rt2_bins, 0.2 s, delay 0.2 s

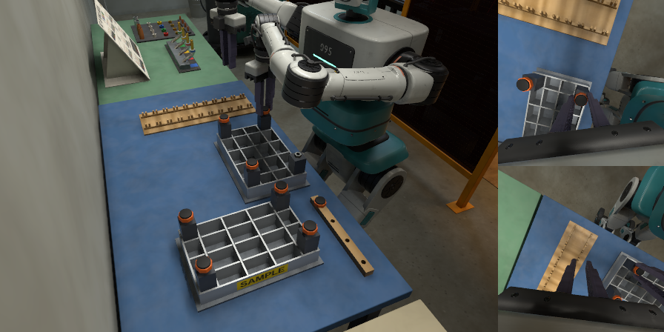R 288 -321 194, 1 1 -100, -20 98 1, 24. L 269 -115 116, 0 -1 -100, -96 -27 0, 32. Base. Camera 777 705 687, -37 -67 -64, -87 48 0

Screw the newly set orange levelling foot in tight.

0 128 128 128 128 128 128 208 128 128 130 128 128 129 158 128 128 128
